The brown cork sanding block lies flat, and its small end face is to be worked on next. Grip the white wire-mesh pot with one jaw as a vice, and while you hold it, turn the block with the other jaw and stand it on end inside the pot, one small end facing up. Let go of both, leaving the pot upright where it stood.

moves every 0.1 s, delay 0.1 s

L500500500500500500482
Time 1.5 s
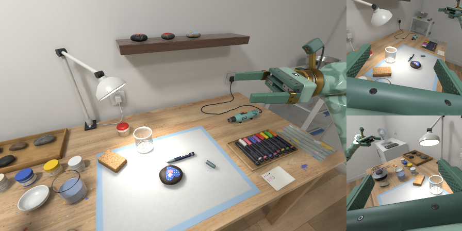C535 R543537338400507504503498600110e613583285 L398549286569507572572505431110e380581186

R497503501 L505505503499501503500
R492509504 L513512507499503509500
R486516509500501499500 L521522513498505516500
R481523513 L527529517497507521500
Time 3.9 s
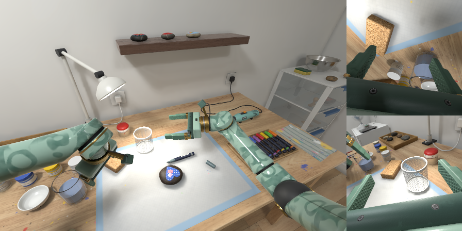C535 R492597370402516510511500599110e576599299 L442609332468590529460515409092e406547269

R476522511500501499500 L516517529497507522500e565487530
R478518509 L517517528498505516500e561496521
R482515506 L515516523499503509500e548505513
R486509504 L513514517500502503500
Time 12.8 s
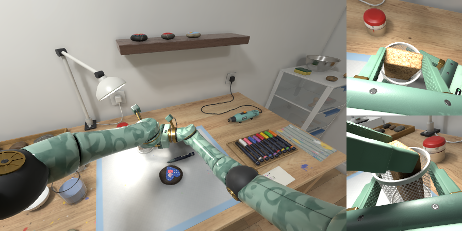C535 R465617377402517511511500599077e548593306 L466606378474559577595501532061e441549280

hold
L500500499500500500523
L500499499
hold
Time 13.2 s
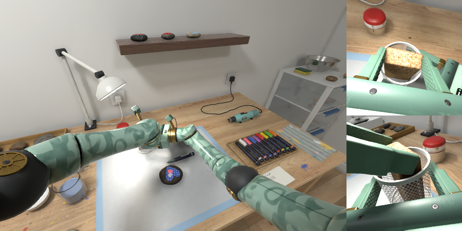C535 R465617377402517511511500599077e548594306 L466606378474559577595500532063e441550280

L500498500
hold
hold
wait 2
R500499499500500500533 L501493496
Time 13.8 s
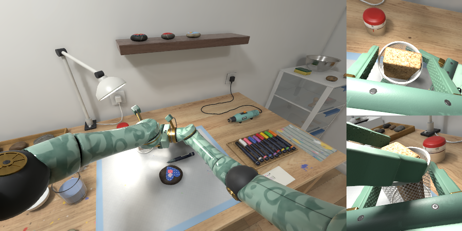C535 R464617377402518511511500599077e548593306 L466606378474559577595500532084e441550280

R501499499 L502486491
R505498499 L504479485
R511496498 L505476481
R520493497 L507475479
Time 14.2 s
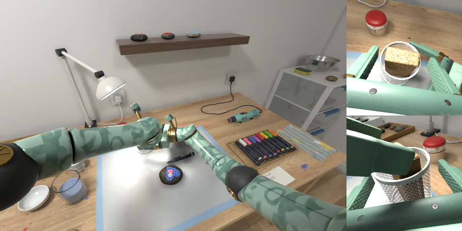C535 R466617377402518511511500599110e550594306 L467600374474558577595500532084e436542280

R527489496 L507476478
R534484496 L508477476
R539479496e533507491 L508477475
R540476495500500501500e534505492 L507477475
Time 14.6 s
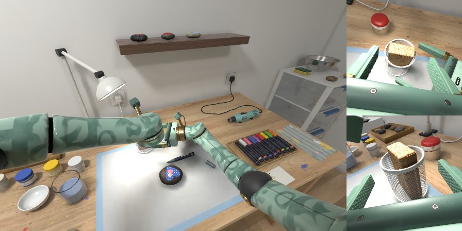C535 R477612376402518511512500599110e562598303 L471591365474558577595500531084e432531279

R538475495e533501493 L507478476e497474495
R533477496e529498495 L507481478
R528479497e523497496 L506483481
R521484497 L504487486
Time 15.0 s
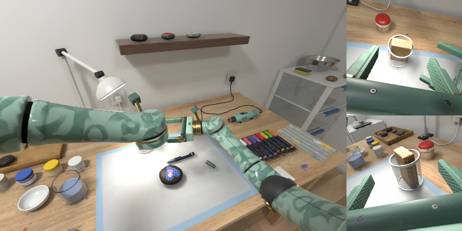C535 R491603374402518512512500599110e572598301 L473583356474558577595500531084e431524277

R515489498 L502491491
R509494498 L501495495
hold
hold
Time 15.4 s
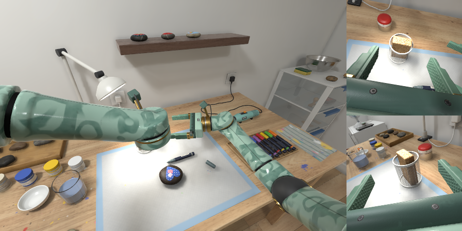C535 R498598373402517511511500599110e578597300 L475579352474559577595500531084e431520276

hold
hold
hold
hold
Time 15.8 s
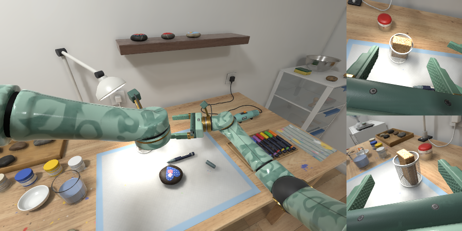C535 R498598373402517511511500599110e578597300 L475579352474559577595500532084e431520276

hold
hold
hold
hold
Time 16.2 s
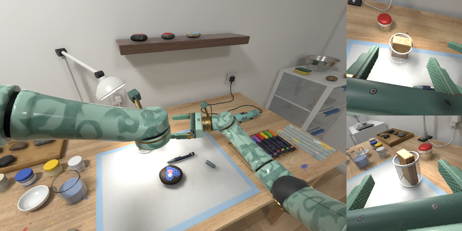C535 R498598373402517511511500599110e578597300 L475579352474559577595500532084e431520276

done
